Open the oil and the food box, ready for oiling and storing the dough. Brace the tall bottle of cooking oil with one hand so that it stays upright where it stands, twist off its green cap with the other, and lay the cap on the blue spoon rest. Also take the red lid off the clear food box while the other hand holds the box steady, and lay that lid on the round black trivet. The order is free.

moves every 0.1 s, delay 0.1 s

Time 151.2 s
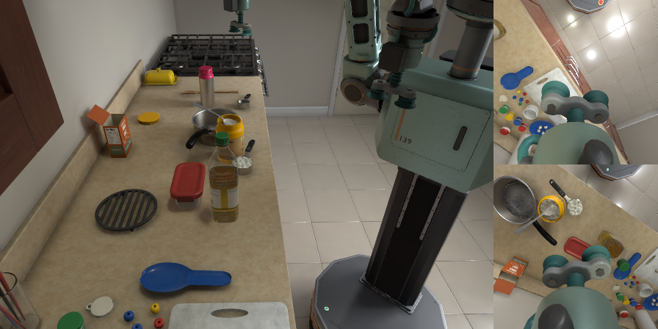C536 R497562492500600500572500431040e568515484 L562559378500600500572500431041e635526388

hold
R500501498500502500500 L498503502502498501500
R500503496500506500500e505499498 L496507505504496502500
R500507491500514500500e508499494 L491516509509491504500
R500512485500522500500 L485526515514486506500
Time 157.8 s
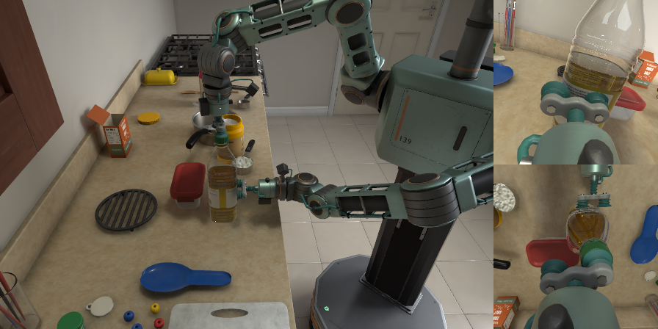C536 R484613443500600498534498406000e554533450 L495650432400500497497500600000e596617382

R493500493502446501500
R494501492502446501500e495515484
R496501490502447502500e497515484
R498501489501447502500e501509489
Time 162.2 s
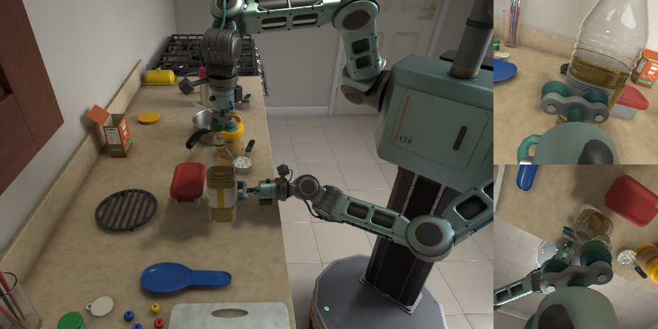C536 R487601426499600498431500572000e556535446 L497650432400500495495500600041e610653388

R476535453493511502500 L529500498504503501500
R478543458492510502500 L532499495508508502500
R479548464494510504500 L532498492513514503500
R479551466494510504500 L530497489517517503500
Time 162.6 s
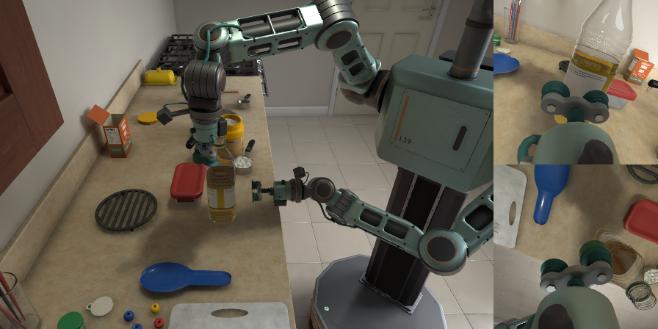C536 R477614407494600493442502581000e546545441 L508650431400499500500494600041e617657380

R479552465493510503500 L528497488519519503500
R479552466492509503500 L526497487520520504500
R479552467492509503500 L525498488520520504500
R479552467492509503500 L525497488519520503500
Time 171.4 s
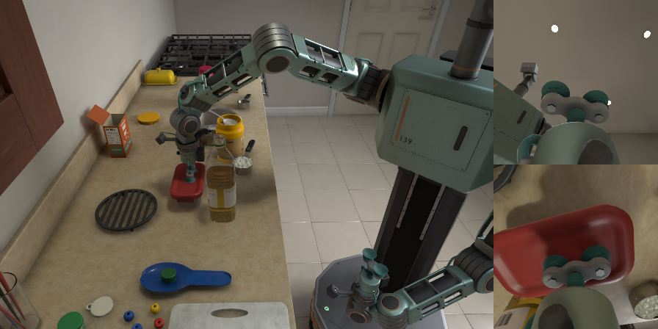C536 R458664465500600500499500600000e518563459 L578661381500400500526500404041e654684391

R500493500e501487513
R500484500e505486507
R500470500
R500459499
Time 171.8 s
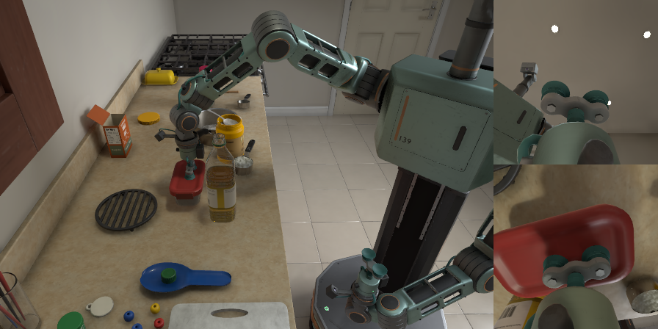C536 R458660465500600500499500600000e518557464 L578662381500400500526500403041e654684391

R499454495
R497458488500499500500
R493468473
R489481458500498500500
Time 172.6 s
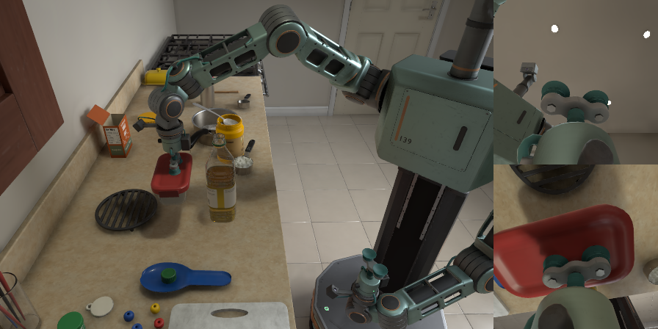C536 R452639439500600501495499600000e523553461 L578662381500400500526500404041e654684392

R489507442499498500500
R495506443499498501500
R510504445499497501500
R527500451499497500500
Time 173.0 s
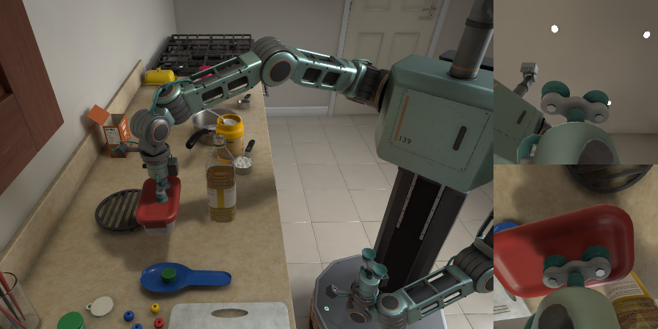C536 R449642414500600500492500600000e517569455 L578662381500400500526500403041e654684392

R543496464500497500500
R554493475500498500500
R558492483500498500500
R558492485500498500500e541462486
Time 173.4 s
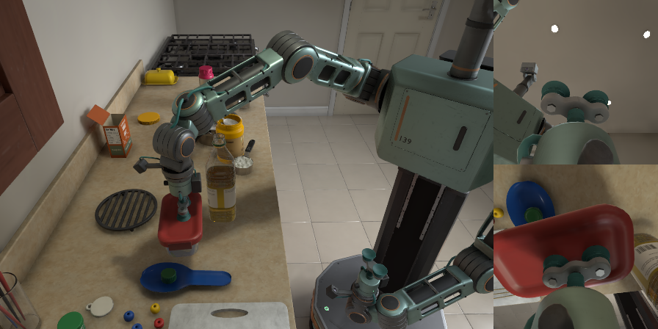C536 R467641400500600500488500599000e527563445 L578662381500400500526500404041e654684391

R558493485500498500500e540467489
R558493485500498499500e539472490
R558493485500498499500e538476491
R557493485500498500500e538479493
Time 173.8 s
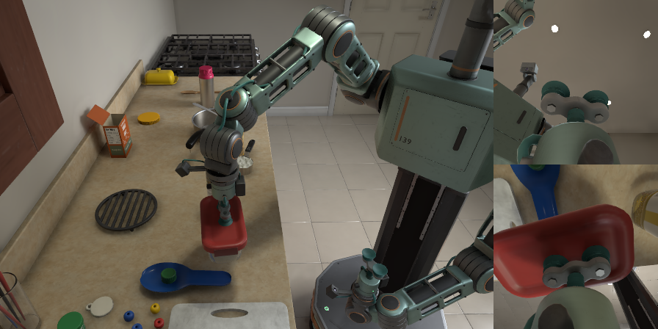C536 R492638393500600500485500599000e545549439 L578661381500400500526500403041e654684392

R557493485501498500500e537482495
R558493485501498499500e534483498
R558493484500497499500e530484501
R557493484e523484507
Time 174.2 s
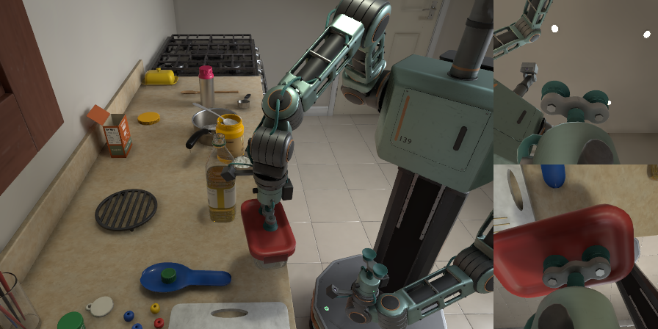C536 R517635386500600500482500598000e561541437 L578661381500400500526500404041e654684391

R557493485500498500500e515485510
R557493485500498500500e511487510
R558494487500497500500e511490508
R559496490e511492506
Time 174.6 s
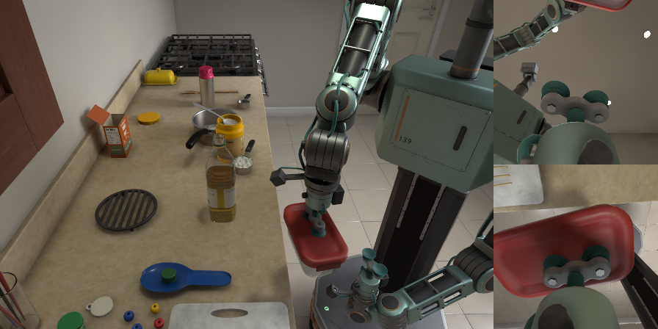C536 R541632380500600500479500598000e569534440 L578661381500400500526500404041e654684391

R560498496500498499500e509493506
R559500502500498499500e505494506
R554503508500498499500e505494505
R546505511500498500500e502496504
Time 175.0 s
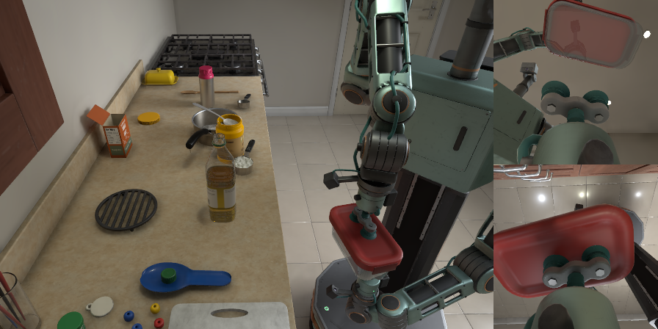C536 R566632379500600500476500597000e573531443 L578662381500400500526500403041e654684391

R533504510500498500500e501498503
R520502506
R509501502
hold
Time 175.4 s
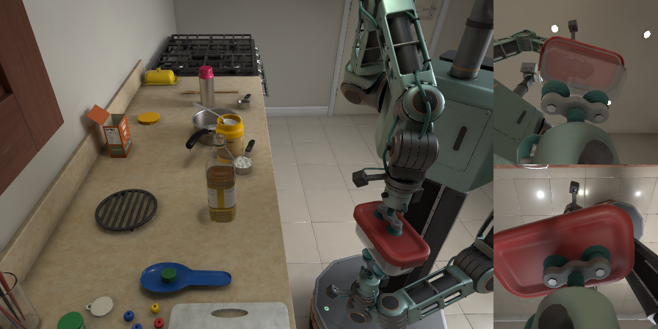C536 R579633382500600500474500597000e575530444 L578661381500400500526500403041e654684391

hold
hold
L500499500500500500460
L500495500e499499498
L500489500e498498496
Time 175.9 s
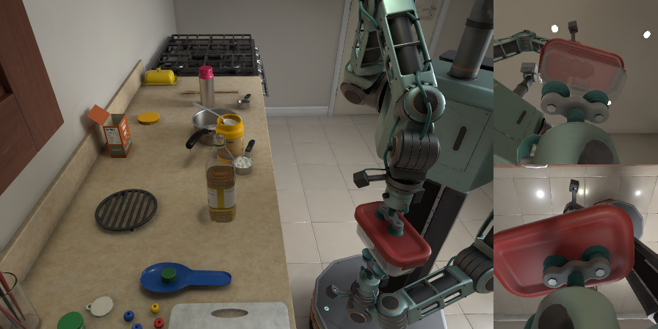C536 R579633382500600500474500597000e575530444 L578661381500400500526500403041e654684392

L499481499500501501500e494496491
L499476499e491494488
L500479499e491493488
L500485500e492494491
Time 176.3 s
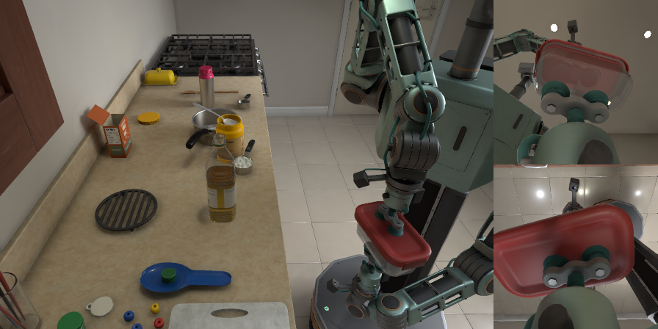C536 R579633382500600500474500597000e575530444 L578654381501400500525500403000e652683389

L500489500e493496493
L500491500e494497495
L500494500e497498497
hold
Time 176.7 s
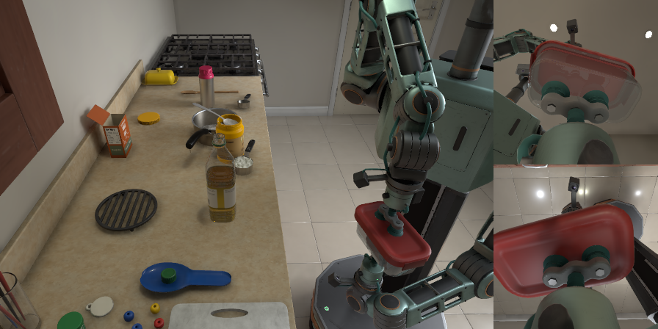C536 R579633382500600500474500597000e575530444 L578649380501400500525500403000e649681386

L500500500
hold
hold
L500498500
L500497500
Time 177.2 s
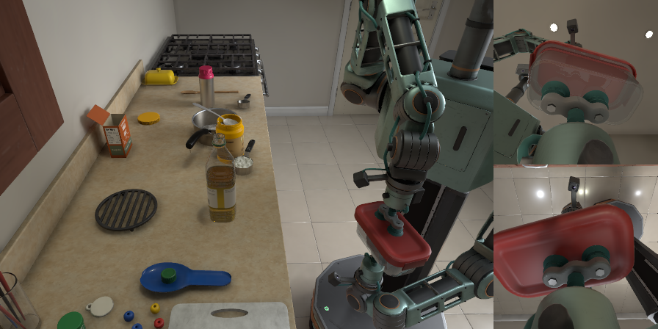C536 R579633382500600500474500597000e575530444 L578649381501400500525500403000e649681385

hold
hold
hold
R500499500499500500530 L500500500
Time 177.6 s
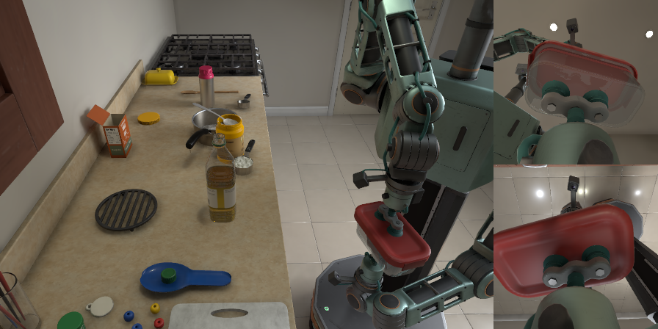C536 R579633382500600500474500597000e575530444 L578648380501400500525500403000e648681385

hold
L500500501501500500500
hold
hold
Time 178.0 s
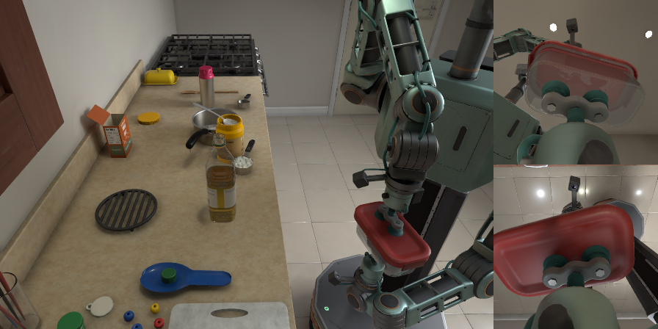C536 R579633382500600500474500597040e574530444 L578648381501400499525501403000e648681386

hold
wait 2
R500497501
R500491501
R499487507498500500500
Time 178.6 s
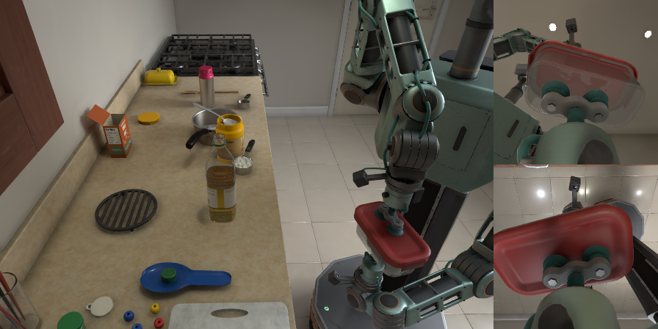C536 R579632382500600500474500597040e575530444 L578648380501400499525501403000e648681386

R495486518495500499500
R491489530491500497500
R487494539487500496500
R486498544486500496500
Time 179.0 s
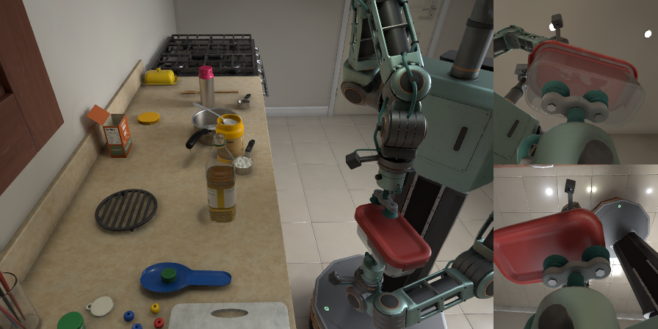C536 R576627391503599490474511596040e571524454 L578648380501400499525501403000e648681386

R486500545486500496500
R488507539488500497500
R493519527491500498500
R496524514495500499500 L500500499
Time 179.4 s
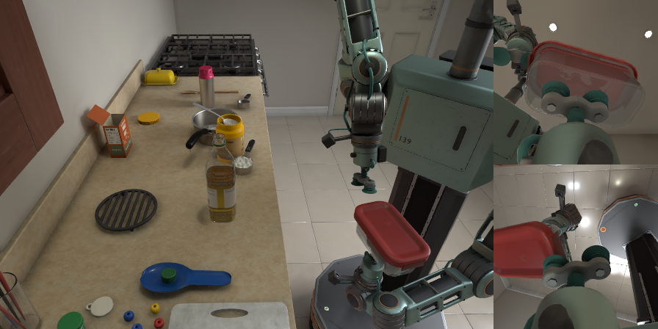C536 R571629408508595471475530592040e560519473 L578648381501400500525501403000e648681386

R498521504
R500518499
R501520498
R502519496
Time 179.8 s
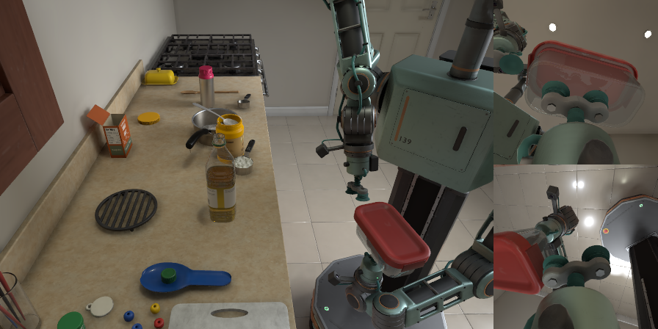C536 R570639410508594468476533591040e555522470 L578648380501400499525501403000e648681386

R503514491
R504507488
R504502488
R503497492
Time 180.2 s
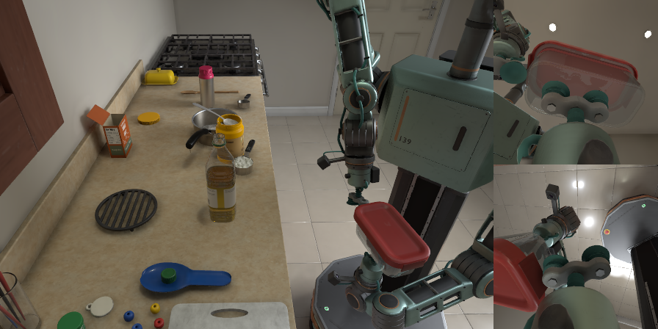C536 R571644406508594468476533591040e555526461 L578648380501400499525501403000e648681386

R501492497
R500488500
R500487500
R500487500
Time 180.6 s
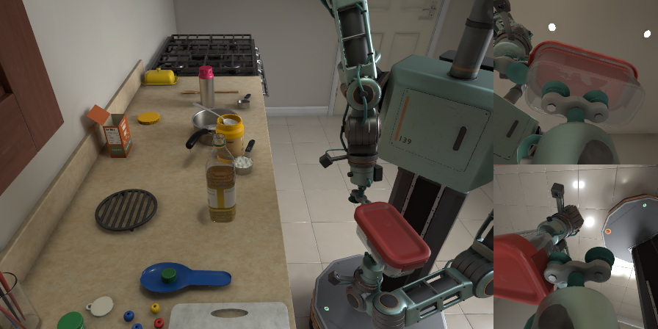C536 R572640405508594468476533591040e556525462 L578648380501400499525502403000e648681386

R500486499
R500486501
R501489502
R500490503
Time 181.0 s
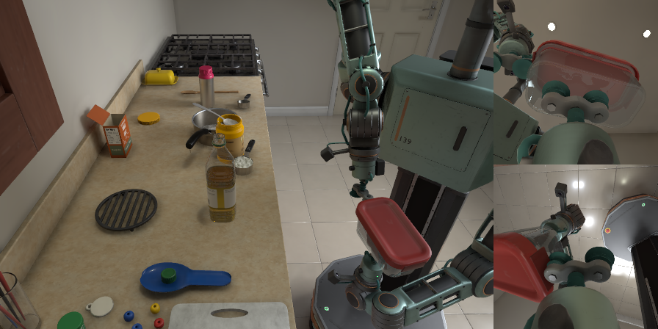C536 R572636405508595469476532591040e558523466 L578647381502400498525502403000e648681386

R499491504
R498491505
R498490507
R497488510
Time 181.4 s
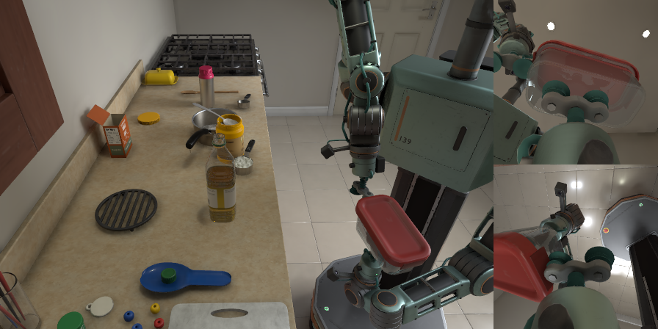C536 R572635405508595470475531592040e558522468 L577646381502400498524503403000e647681387

R496485515e493494527
R496481515
R497477510
R502483496500500500500
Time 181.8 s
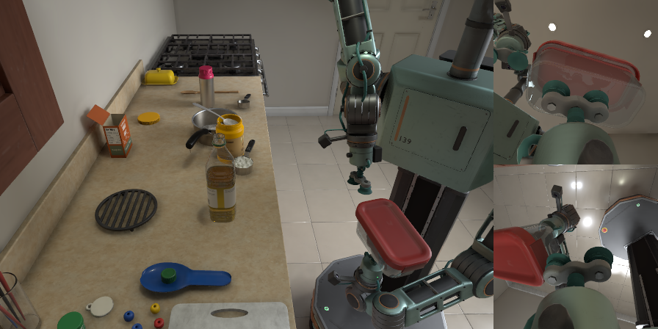C536 R570629410508595469475532592040e557520475 L578648380501400499526501403000e648680386

R507484481506500501500
R511487467511500503500
R514493457514500504500
R514497454515500504500
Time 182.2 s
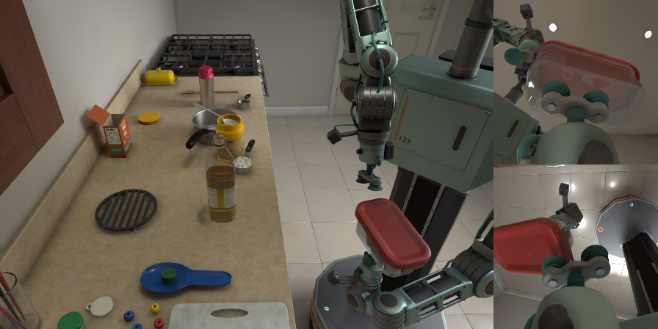C536 R573623401505598479475522594040e564518473 L578648381501400499525501403000e648680386

R513499456515501504500
R512499465512501503500
R508500477508500502500 L500499501499500500500
R505499488504500501500
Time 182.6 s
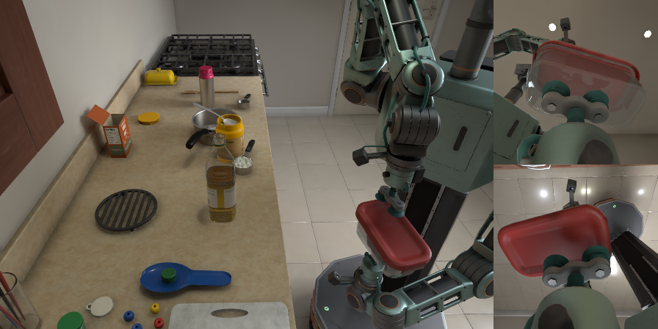C536 R579623384500600499475501597040e575524452 L578648380501400499525501403000e648680386

R502499496501500501500
R500500500
hold
R500500500
